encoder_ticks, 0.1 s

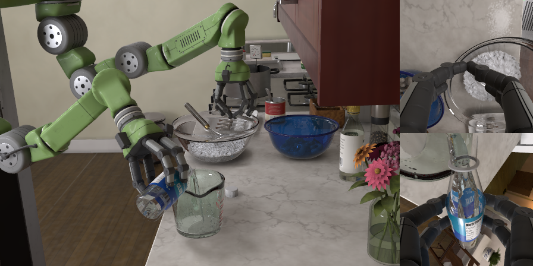R joints 0 -17 74 70 10 -103 47, 616 -290 143, 63 -38 -68, 66 -20 72, 41, tips 18 -29 146, 18 28 146, -18 29 146, -18 -30 146. L joints -1 29 73 15 111 158 114, 612 191 158, 1 0 -100, -100 -4 -1, 0, tips 18 6 144, 18 -6 144, -18 -37 147, -18 38 147. Torso joints 709. Camera 1004 -1133 542, -34 89 -30, 94 34 -5
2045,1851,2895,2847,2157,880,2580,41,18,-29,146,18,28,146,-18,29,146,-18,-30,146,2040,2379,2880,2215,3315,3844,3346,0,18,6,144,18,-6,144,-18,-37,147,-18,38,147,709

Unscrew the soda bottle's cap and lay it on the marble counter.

2040,1858,2876,2864,2147,878,2576,26,18,-15,142,18,9,140,-18,8,140,-18,-8,140,2077,2380,2912,2167,3343,3808,3340,0,18,0,142,17,3,140,-18,-37,147,-18,38,147,709
